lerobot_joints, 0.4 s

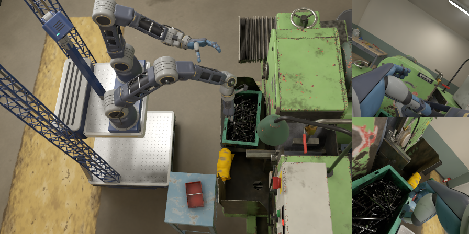R joints -10 47 1 85 -41 60 134, 767 -125 1058, 12 5 -99, -9 -99 -6, 11, tips 14 23 91, 15 56 91, 5 37 62, -8 34 55. L joints 0 -2 0 137 -30 -50 103, 663 27 1384, 51 -85 -8, -86 -50 -11, 81, tips 13 10 103, 18 -89 104, 3 -89 105, -11 -90 102. Torso joints 675. Camera 784 -899 2822, -16 39 -91, 99 6 -15
{"right_j1.pos": -10.4, "right_j2.pos": 46.5, "right_j3.pos": 1.4, "right_j4.pos": 85.4, "right_j5.pos": -41.4, "right_j6.pos": 60.2, "right_j7.pos": 133.9, "right_grip.pos": 14, "right_thumb_x.pos": 14.0, "right_thumb_y.pos": 22.8, "right_thumb_z.pos": 90.5, "right_index_x.pos": 14.9, "right_index_y.pos": 55.7, "right_index_z.pos": 91.4, "right_middle_x.pos": 5.3, "right_middle_y.pos": 36.9, "right_middle_z.pos": 62.1, "right_ring_x.pos": -8.5, "right_ring_y.pos": 33.9, "right_ring_z.pos": 55.0, "left_j1.pos": 0.0, "left_j2.pos": -2.1, "left_j3.pos": -0.1, "left_j4.pos": 137.4, "left_j5.pos": -29.9, "left_j6.pos": -49.7, "left_j7.pos": 103.0, "left_grip.pos": 100, "left_thumb_x.pos": 12.6, "left_thumb_y.pos": 10.3, "left_thumb_z.pos": 103.3, "left_index_x.pos": 17.8, "left_index_y.pos": -89.0, "left_index_z.pos": 104.3, "left_middle_x.pos": 3.3, "left_middle_y.pos": -89.5, "left_middle_z.pos": 105.3, "left_ring_x.pos": -10.6, "left_ring_y.pos": -90.1, "left_ring_z.pos": 102.1, "t1.pos": 675.3}

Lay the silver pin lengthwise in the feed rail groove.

{"right_j1.pos": -9.7, "right_j2.pos": 45.7, "right_j3.pos": -1.1, "right_j4.pos": 88.1, "right_j5.pos": -28.2, "right_j6.pos": 52.5, "right_j7.pos": 121.5, "right_grip.pos": 14, "right_thumb_x.pos": 13.9, "right_thumb_y.pos": 23.0, "right_thumb_z.pos": 90.5, "right_index_x.pos": 15.0, "right_index_y.pos": 55.3, "right_index_z.pos": 91.4, "right_middle_x.pos": 5.3, "right_middle_y.pos": 37.1, "right_middle_z.pos": 62.0, "right_ring_x.pos": -8.5, "right_ring_y.pos": 34.0, "right_ring_z.pos": 55.1, "left_j1.pos": 0.0, "left_j2.pos": -2.1, "left_j3.pos": -0.1, "left_j4.pos": 137.5, "left_j5.pos": -29.9, "left_j6.pos": -49.7, "left_j7.pos": 103.0, "left_grip.pos": 100, "left_thumb_x.pos": 12.6, "left_thumb_y.pos": 10.3, "left_thumb_z.pos": 103.3, "left_index_x.pos": 17.8, "left_index_y.pos": -89.0, "left_index_z.pos": 104.3, "left_middle_x.pos": 3.3, "left_middle_y.pos": -89.5, "left_middle_z.pos": 105.3, "left_ring_x.pos": -10.6, "left_ring_y.pos": -90.1, "left_ring_z.pos": 102.1, "t1.pos": 675.4}
